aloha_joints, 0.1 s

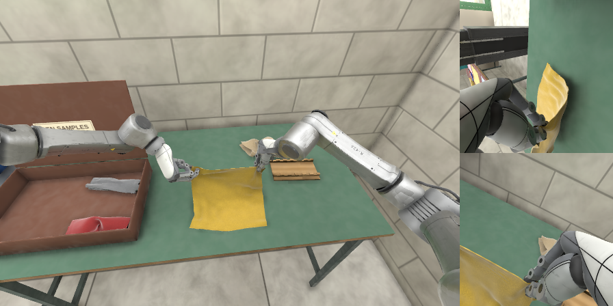R joints 35 47 -29 107 -137 74 -132, 616 -173 973, -1 21 -98, 100 0 -1, 0, tips 17 41 135, 27 51 135, 3 51 135, -11 47 60. L joints 77 47 -104 75 -27 58 -18, 616 57 970, 26 -79 -56, 91 0 41, 0, tips 18 -46 134, 28 -54 136, 4 -47 133, -11 -47 60. Torso joints 804. Base. Camera 135 -10 1509, 72 -9 -69, -12 -99 0
[1.352, 0.822, -1.811, 1.316, -0.470, 1.017, -0.321, 0.00, 0.018, -0.046, 0.134, 0.028, -0.054, 0.136, 0.004, -0.047, 0.133, -0.011, -0.047, 0.060, 0.617, 0.823, -0.508, 1.864, -2.392, 1.298, -2.297, 0.00, 0.017, 0.041, 0.135, 0.027, 0.051, 0.135, 0.003, 0.051, 0.135, -0.011, 0.047, 0.060, 0.804, 0.000, 0.000, 0.000]

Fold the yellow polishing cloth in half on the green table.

[1.332, 0.789, -1.809, 1.250, -0.480, 1.009, -0.364, 0.00, 0.020, -0.064, 0.127, 0.023, -0.042, 0.131, 0.005, -0.042, 0.130, -0.011, -0.047, 0.060, 0.621, 0.799, -0.522, 1.794, -2.408, 1.250, -2.329, 0.00, 0.020, 0.064, 0.126, 0.023, 0.042, 0.131, 0.005, 0.041, 0.130, -0.011, 0.047, 0.060, 0.804, 0.000, 0.000, 0.000]
